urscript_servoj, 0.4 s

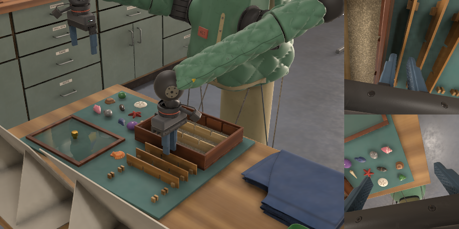R joints 109 36 -90 103 -73 97 -112, 735 -84 248, 0 0 -100, 0 -100 0, 110. L joints -46 133 31 101 116 -63 -50, 779 400 62, 0 0 -100, 99 11 0, 19. Torso joints 468. Base. Camera 1596 1264 822, -61 -63 -48, -72 69 0
servoj([1.8991, 0.6262, -1.5657, 1.7907, -1.2738, 1.7015, -1.9561]) # right
rq_move(0) # right
servoj([-0.8028, 2.3293, 0.5465, 1.7701, 2.0263, -1.1076, -0.8720]) # left
rq_move(210) # left
set_torso([0.468])
set_base([0.000, 0.000, 0.0000])

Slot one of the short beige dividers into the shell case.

servoj([1.8994, 0.6269, -1.5654, 1.7917, -1.2735, 1.7014, -1.9558]) # right
servoj([-0.8347, 2.3312, 0.5397, 1.7734, 2.0038, -1.0703, -0.8612]) # left
set_base([0.000, 0.000, 0.0002])
